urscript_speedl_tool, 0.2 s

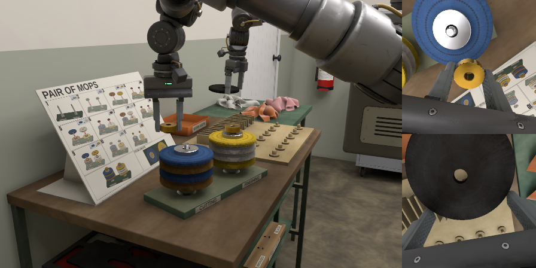R 136 240 1480, -6 100 6, 51 -2 86, 107. L -78 229 849, 0 100 0, -98 0 -18, 41. Camera 405, 0 28 96, 100 0 0

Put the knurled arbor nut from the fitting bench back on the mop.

speedl(in_tool([0.000, 0.000, 0.000, 0.00, 0.00, 0.00]), a=5) # right
rq_move(30) # right
speedl(in_tool([0.097, -0.067, 0.011, -0.04, -0.01, -1.79]), a=5) # left
rq_move(182) # left
